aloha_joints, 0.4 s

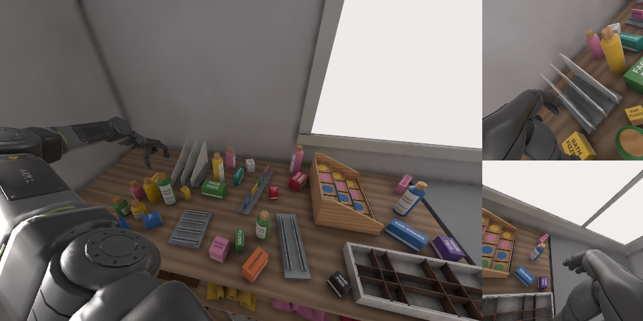R joints 109 33 -75 80 -106 91 -134, 570 -164 448, 0 0 -100, 100 0 0, 96, tips 15 -12 123, 21 106 124, 4 106 125, -13 107 122, -28 104 102. L joints 51 104 -76 67 133 -40 -38, 284 756 172, 0 -1 -100, -97 -26 1, 77, tips 15 -1 124, 24 -92 125, 6 -93 125, -10 -40 66, -22 -39 59. Torso joints 335. Base. Head 42 36. Camera 63 61 641, 59 54 -60, 67 -74 -1
[0.884, 1.822, -1.321, 1.167, 2.313, -0.692, -0.665, 0.80, 0.015, -0.001, 0.124, 0.024, -0.092, 0.125, 0.006, -0.093, 0.125, -0.010, -0.040, 0.066, -0.022, -0.039, 0.059, 1.897, 0.571, -1.317, 1.404, -1.858, 1.586, -2.346, 1.00, 0.015, -0.012, 0.123, 0.021, 0.106, 0.124, 0.004, 0.106, 0.125, -0.013, 0.107, 0.122, -0.028, 0.104, 0.102, 0.335, 0.000, 0.000, 0.000, 0.732, 0.630]

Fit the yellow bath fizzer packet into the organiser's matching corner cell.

[0.917, 1.668, -1.554, 0.920, 2.566, -0.585, -0.826, 0.80, 0.015, -0.001, 0.124, 0.024, -0.092, 0.125, 0.006, -0.092, 0.125, -0.010, -0.040, 0.066, -0.021, -0.039, 0.059, 1.896, 0.573, -1.317, 1.404, -1.857, 1.586, -2.347, 1.00, 0.015, -0.012, 0.123, 0.021, 0.106, 0.124, 0.004, 0.106, 0.125, -0.013, 0.107, 0.122, -0.028, 0.104, 0.102, 0.335, 0.000, 0.000, 0.000, 0.732, 0.630]
